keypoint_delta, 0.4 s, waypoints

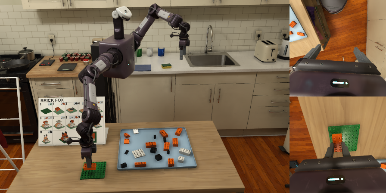R -307 917 1066, 0 100 0, -7 0 100, 24. L 269 578 1832, 0 100 0, 31 0 95, 110. Base. Camera 993, -1 44 90, 100 2 0

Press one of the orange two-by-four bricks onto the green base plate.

R496517495496500524501500475 L500500501500501499500500499 B500500500
